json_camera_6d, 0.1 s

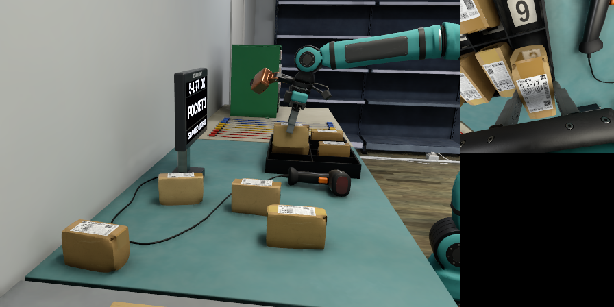R 197 -86 1314, -23 93 28, -14 25 -96, 51. Camera 1219, 2 -97 -26
{"arm": {"position": [0.197, -0.086, 1.314], "rotation": [0.964, 0.255, -0.071, -0.137, 0.251, -0.958], "gripper": 0.051}}

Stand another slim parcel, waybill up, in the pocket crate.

{"arm": {"position": [0.198, -0.077, 1.316], "rotation": [0.965, 0.254, -0.071, -0.136, 0.251, -0.958], "gripper": 0.047}}
